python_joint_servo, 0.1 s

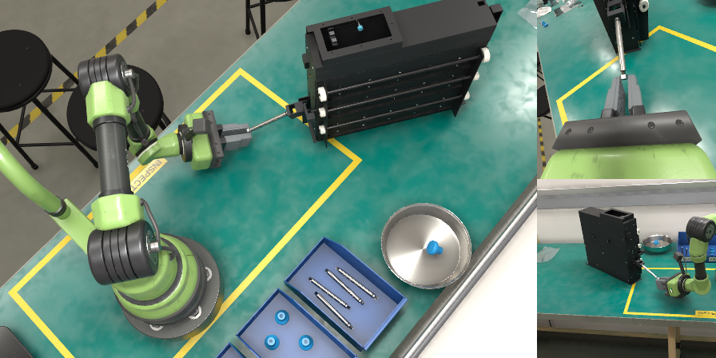R joints -53 79 113 -124 88 -10, 289 100 45, 81 -51 -30, -55 -83 -6, 9. Camera 40 -310 974, 22 31 -93, 67 -73 -9
arm.servo_j([-0.917, 1.379, 1.968, -2.172, 1.531, -0.168])
arm.gripper.move(0.009)

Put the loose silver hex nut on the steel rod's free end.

arm.servo_j([-0.900, 1.400, 2.056, -2.382, 1.637, 0.082])
arm.gripper.move(0.000)
